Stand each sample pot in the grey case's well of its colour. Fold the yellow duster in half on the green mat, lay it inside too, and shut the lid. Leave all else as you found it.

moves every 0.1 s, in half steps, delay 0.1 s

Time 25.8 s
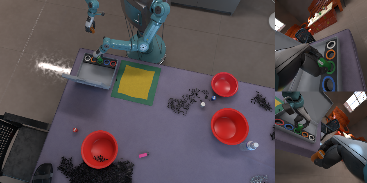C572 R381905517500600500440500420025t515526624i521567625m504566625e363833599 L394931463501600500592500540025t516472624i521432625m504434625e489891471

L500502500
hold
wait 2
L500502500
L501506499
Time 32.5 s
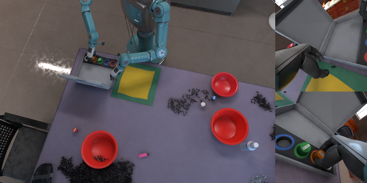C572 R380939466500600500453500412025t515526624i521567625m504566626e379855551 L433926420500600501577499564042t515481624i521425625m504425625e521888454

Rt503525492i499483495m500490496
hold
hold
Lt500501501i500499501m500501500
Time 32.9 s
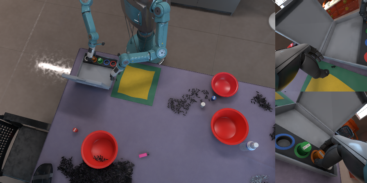C572 R380939467500600500453500412025t515527624i521567625m504566625e379855551 L433926420500600501577499564042t515481624i521425625m504425625e521888454

Lt500507502i499491502m500509496
Lt500518501i497481501m500524480
Lt500525499i495477499m501530459
Lt500524497i495479496m502521459
Lm501507475
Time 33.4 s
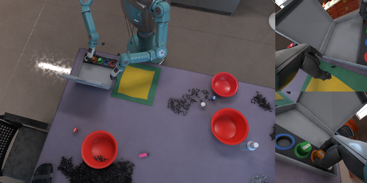C572 R380939466500600500453500412025t515527624i521567625m504566625e379855551 L433926420500600501577499564059t515502625i517403626m505454595e521888454

Lm501500488
Lm500500495
Lm500500496
hold
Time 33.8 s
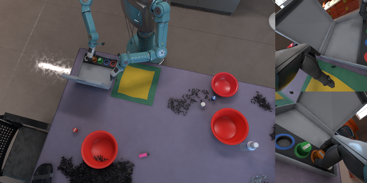C572 R380939467500600500453500412025t515527624i521567625m504566625e379855551 L433926420500600501577499564070t515512623i515399625m506457575e521888454

hold
Rt503523493i499483495
hold
Rt502518495i500488496m500493497 Lt500492501i500502500
Rt500506499i500496499m500498499 Lt500486501i500508500
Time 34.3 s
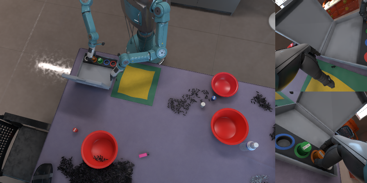C572 R380939466500600500453500412026t515526624i521567625m504566625e379855551 L433926420500600501577499564068t515511623i515400625m506456575e521888454

Rt500499500i500501500m500501500 Lt500485500i500510500
Rt500499500i500501500m500501500 Lt500487495
Rt500498500i500502500m500502500 Lt500487487i500508490
Rt500498500i500502500m500502500 Lt501488484i500511484
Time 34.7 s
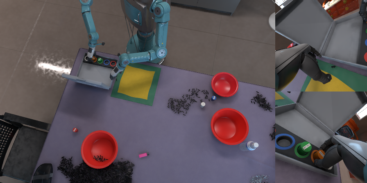C572 R380939467500600500453500412030t515525624i521570625m503569626e379855551 L433926420500600501577499564042t515491619i515412624m506456575e521888454

Rt500494500i500505500m500506500 Lt501491487i501511483
Ri500507500m501507500 Lt501490493i501510490
Ri500504500m501505500 Lt501490498i501510497
Ri500501500m500501500 Lt501490500i501510500
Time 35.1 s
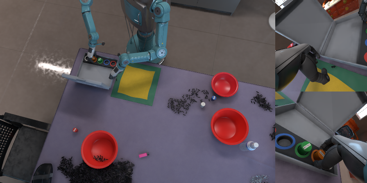C572 R380939467500600500453500412042t514519624i521576625m504576626e379856551 L433926420500600501577499564022t517479606i516427608m506456575e521888454

Lt500500499i500502499m500500499
Ri500499500 Lt500495498i501506497m500500497
Lt500503500i501503500m501500500
Lt500499501i500503501m500500501
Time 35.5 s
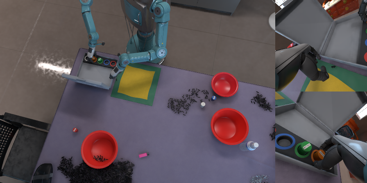C572 R380939467500600500453500412041t515519624i521575625m504575626e379855551 L433926420500600501577499564014t517474606i518434606m506457573e521888454

Lt501498501
Lt500498499i500502499
Lt501492497i502509496m500500498
Lt500499499i500502499m500499500
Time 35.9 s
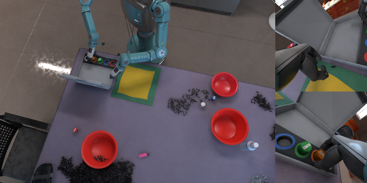C572 R380939467500600500453500412041t515519624i521575625m504575626e379855551 L433926420500600501577499564010t517472606i518437606m506457574e521888454

R500496500 Lt500500501i499498501m500500501
R500478500 L500502500
R500454503 L499504499
R499432520 L497506500
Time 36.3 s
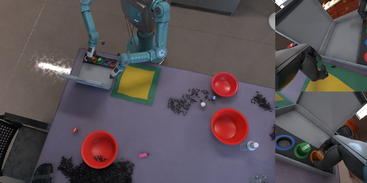C572 R380934467500600500453500412041t515519624i521575625m504575626e378852552 L433927420500600501577499564011t517472606i518435607m506457575e521888455

R499420540500502500500e462440541 L497506500
R499432566500506500500 L499506501
R501450589501508499500 L499506501
R500458600501510499500 L497506500
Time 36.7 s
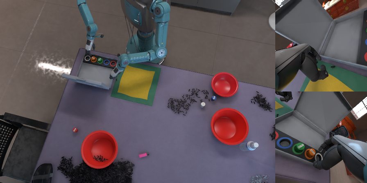C572 R380920480500600499450499414041t515519624i521575625m504575626e369842565 L432928420500600501577499564011t517472606i517435607m506457575e521888455

R500460603501510499500 L497506500499500501500
R500460603501510499500 L499506499
R500460603501510499500 L499506499
R502464599503508500500 L497506500
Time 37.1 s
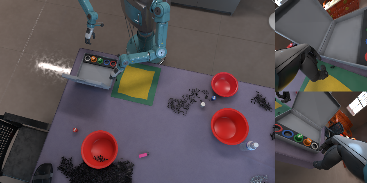C572 R380911501500600499444499417041t515519624i521575625m504575626e364837584 L432929420499600500577500564011t517472606i517435607m506457575e521889455

R499466591503508500500 L497506500
R500474571501506499500 L500506500
R501484548501504499500 L499506499
R499494525 L497508500
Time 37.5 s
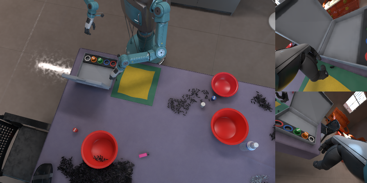C572 R380905517500600499440499420041t514519624i521575625m504575626e363835600 L432931420500600500577500564011t517472606i517435607m506457575e520889456

R500498508 L497506500
L499506499
L499506499
R500500500 L499506499499498499500
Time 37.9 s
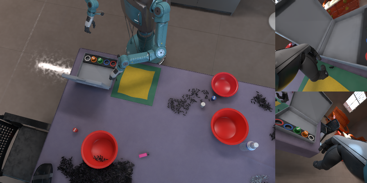C572 R380905518500600500440500420041t515519624i521575625m504575626e363834601 L431932419500600500577500564011t517472606i517435607m506457575e520889456

L499506499
L499506501500500500500
L499506501
L497506500
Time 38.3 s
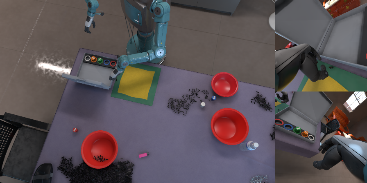C572 R380905518500600500440500420041t515519624i521575625m504575626e363834601 L431933419500600500577500564011t517472606i517435607m506457575e519890456

L499506499
L499506499
L499506499
L497506500
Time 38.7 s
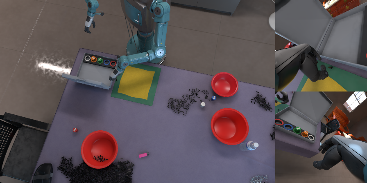C572 R380905518500600500440500420041t515519624i521575625m504575626e363834601 L431935419500600500577500564011t517472606i517435607m506457575e519890457

hold
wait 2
L500502500
hold
hold
